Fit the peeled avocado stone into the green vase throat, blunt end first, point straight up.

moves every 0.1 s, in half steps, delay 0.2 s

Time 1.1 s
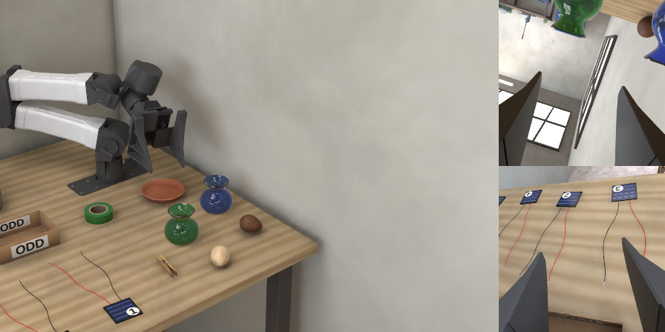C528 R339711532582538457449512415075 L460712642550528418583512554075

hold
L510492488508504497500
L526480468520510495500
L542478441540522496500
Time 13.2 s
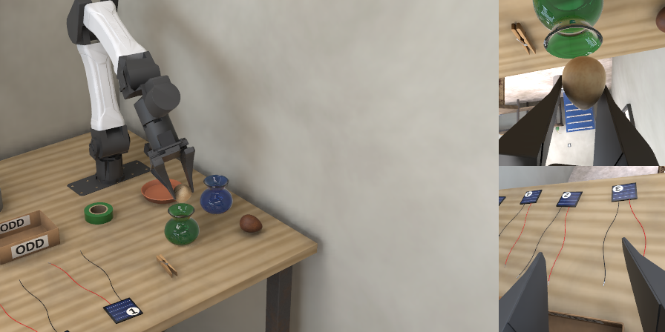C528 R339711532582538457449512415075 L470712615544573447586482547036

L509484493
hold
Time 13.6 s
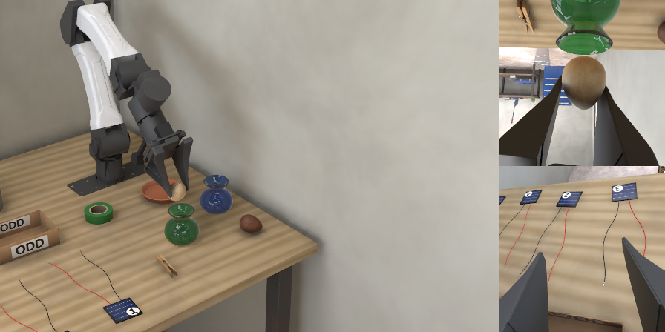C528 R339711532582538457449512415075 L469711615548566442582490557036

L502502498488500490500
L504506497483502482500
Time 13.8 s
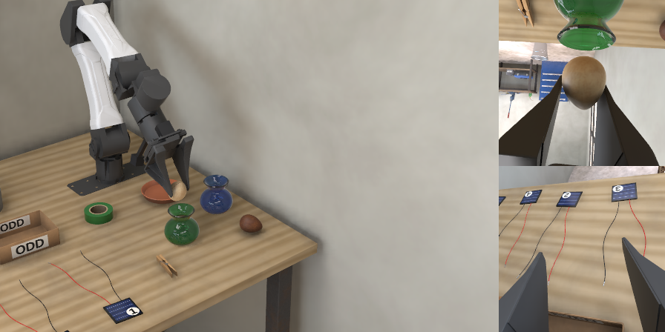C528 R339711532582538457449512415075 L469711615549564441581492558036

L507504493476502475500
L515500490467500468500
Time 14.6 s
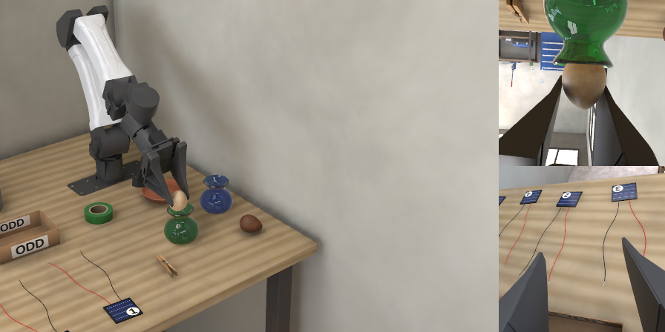C528 R339711532582538457449512415075 L469718615557544431580490559036

L511486490
hold
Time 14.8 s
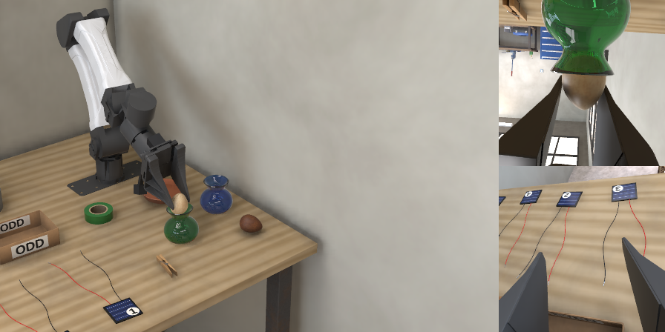C528 R339711532582538457449512415075 L470718615559537428579490560036

hold
L502504500499500496500
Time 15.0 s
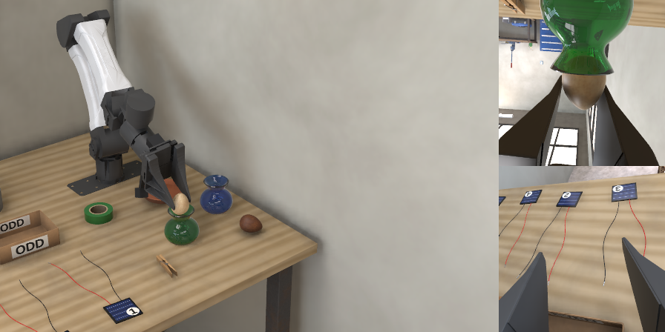C528 R339711532582538457449512415075 L470717614560534428579490560036

L500516502504500499500
L500522500
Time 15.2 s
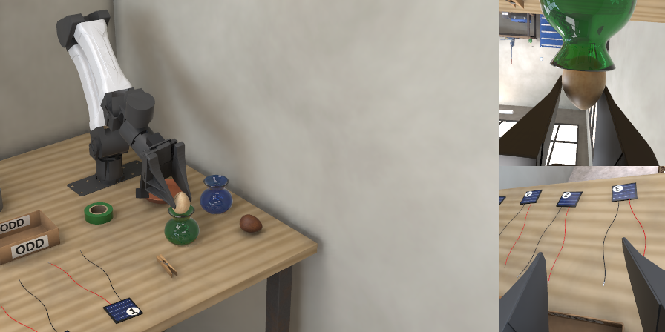C528 R339711532582538457449512415075 L470716614560533427579490561036

L500524498
L499520496
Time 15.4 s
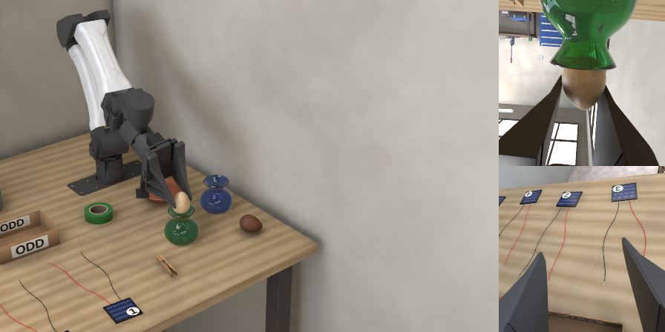C528 R339711532582538457449512415075 L470717614560534427579490561036

L499516494
L499512494
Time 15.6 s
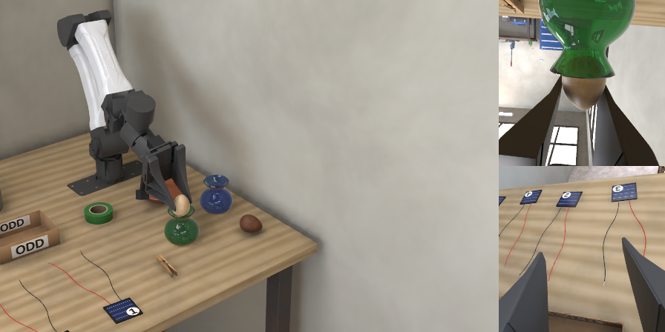C528 R339711532582538457449512415075 L470719614560536428579490560036

hold
hold
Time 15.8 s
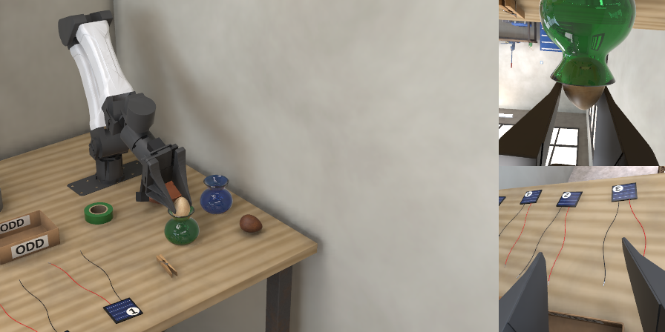C528 R339711532582538457449512415075 L470720613560535428579490560036

L498508500
hold
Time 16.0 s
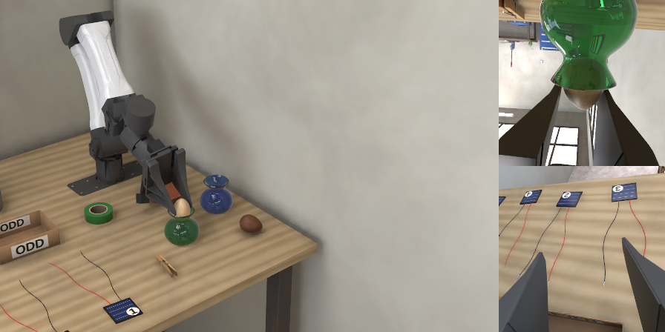C528 R339711532582538457449512415075 L470720613560534428579489560036

hold
L500500500500500500500
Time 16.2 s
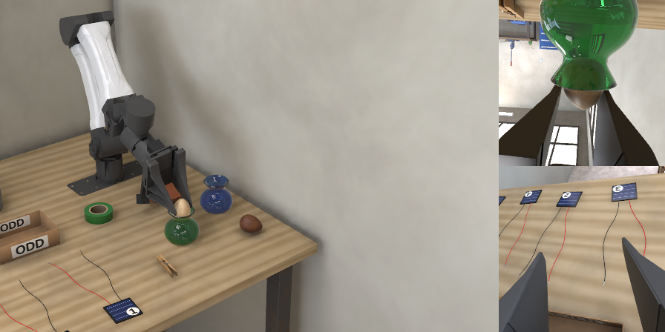C528 R339711532582538457449512415075 L471720613560534428579489561036

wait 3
L500500500500500500504
hold
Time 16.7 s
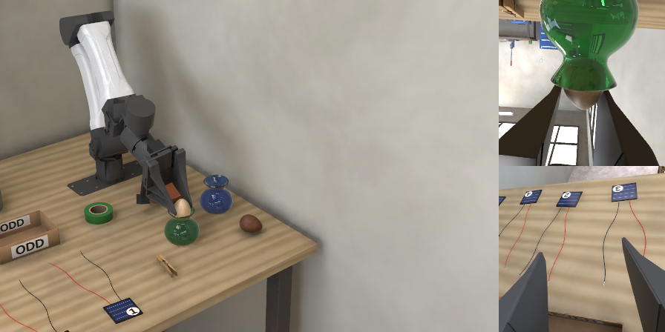C528 R339711532582538457449512415075 L471720613560534428579490561036

hold
hold
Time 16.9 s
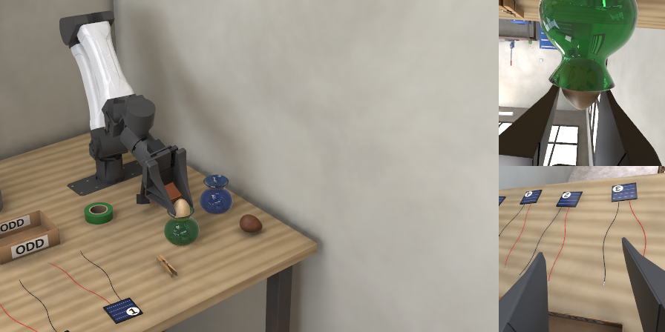C528 R339711532582538457449512415075 L471720613560534428579490561040

L498496500
L500482498500500498500
L500468498
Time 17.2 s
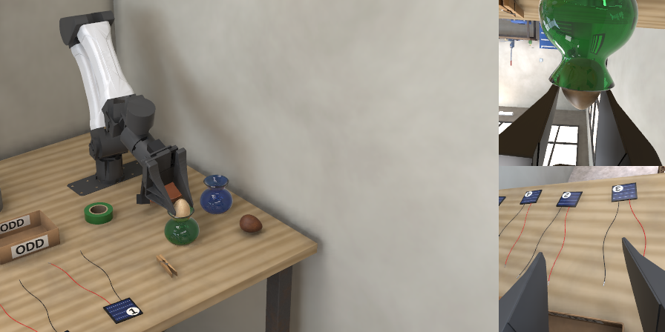C528 R339711532582538457449512415075 L471720613560534428579490561040

L500458498498500498500
L496448499498500498500
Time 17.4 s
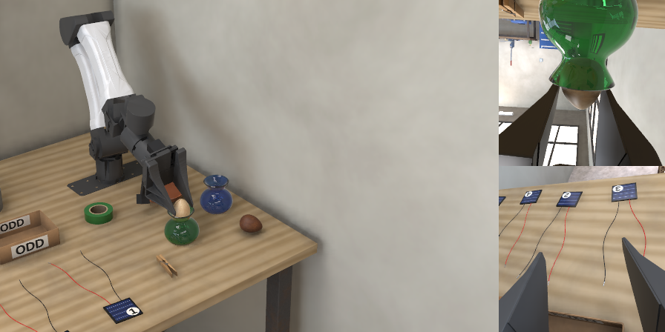C528 R339711532582538457449512415075 L470719613560534428579489561040

L490446503500500502500
L482452513507498509500
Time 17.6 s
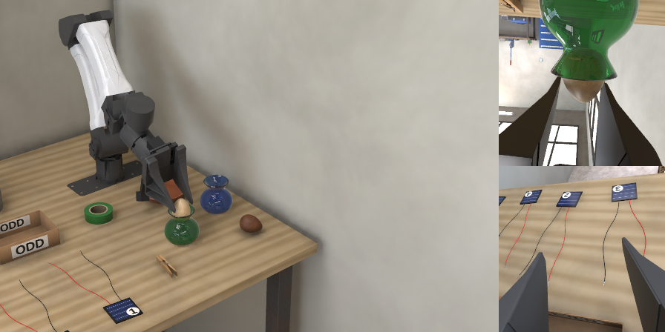C528 R339711532582538457449512415075 L471716613561533427579490561040

L471458524515498520500
L463468538527496531535
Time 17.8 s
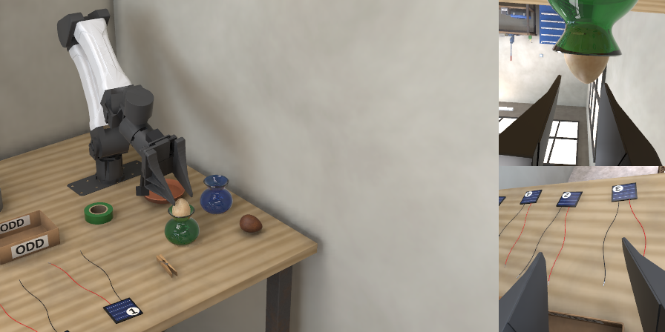C528 R339711532582538457449512415075 L470711613560532427579490561040

L459484554539494543500
L453498567548490554500
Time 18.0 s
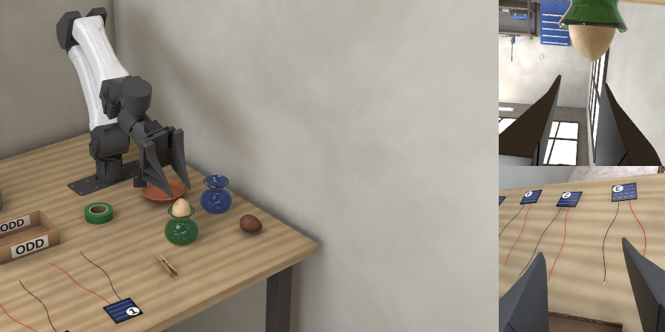C528 R339711532582538457449512415075 L469707613559535427579491561049

L446508576553490561500
L442516577553490561500
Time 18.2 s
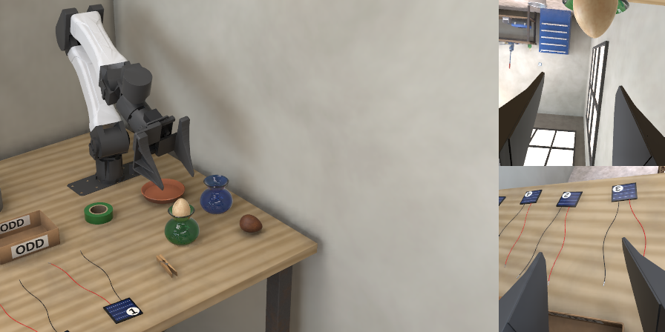C528 R339711532582538457449512415075 L467702616557544431579494561075

L444522575551492557500
L449522566541494549500
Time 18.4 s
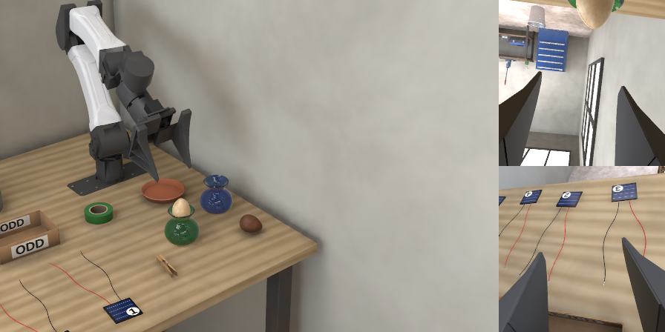C528 R339711532582538457449512415075 L465701619553557437578496562075

L459520552
L469516539520496525500
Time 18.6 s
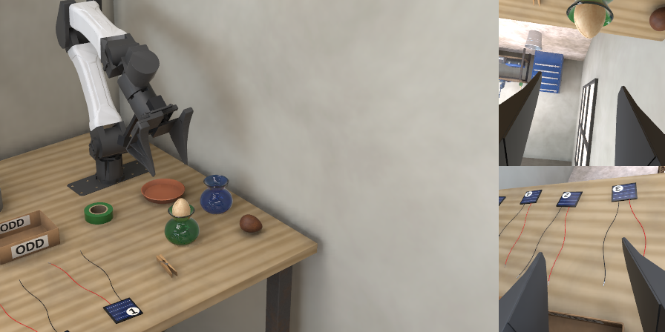C528 R339711532582538457449512415075 L463701623547568444577498563075

hold
hold
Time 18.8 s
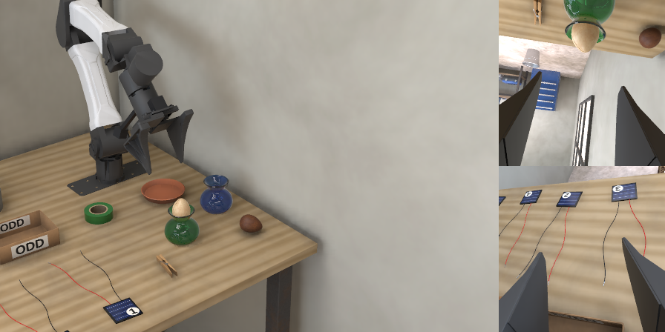C528 R339711532582538457449512415075 L460703626543575449577500564075

hold
hold
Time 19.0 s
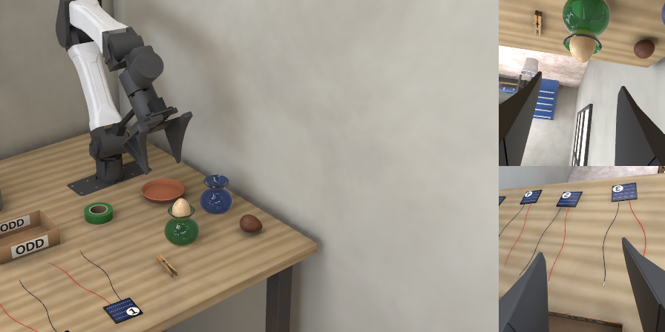C528 R339711532582538457449512415075 L459704627541577451577500564075

L498494498
hold
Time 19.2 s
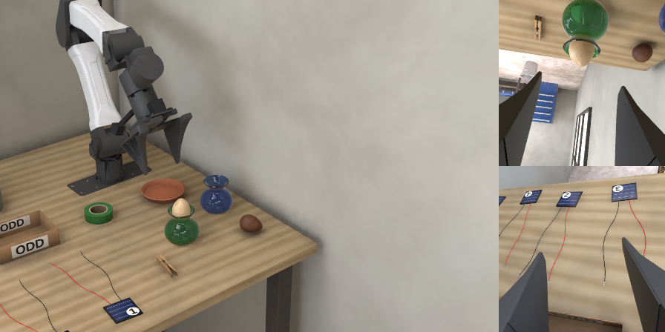C528 R339711532582538457449512415075 L459704628541577451577500564075

hold
hold
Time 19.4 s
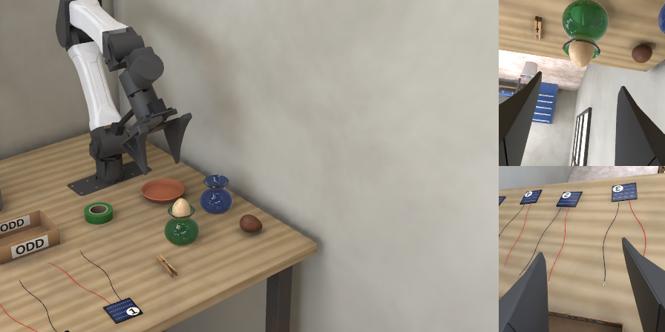C528 R339711532582538457449512415075 L459704628541577451577500564075

hold
hold
